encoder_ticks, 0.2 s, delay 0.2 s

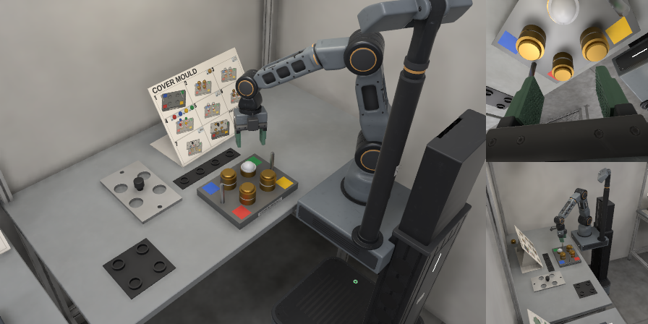R joints -30 9 113 10 62 58, 374 211 1078, -13 10 -99, -55 -83 -1, 66. Torso joints 544. Base. Camera -421 1027 1967, 54 -53 -65, -70 -72 1
1712,2151,3335,2163,2752,2706,66,544,0,0,2048

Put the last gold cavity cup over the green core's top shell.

1856,2187,3284,2218,2787,2739,66,544,0,0,2048
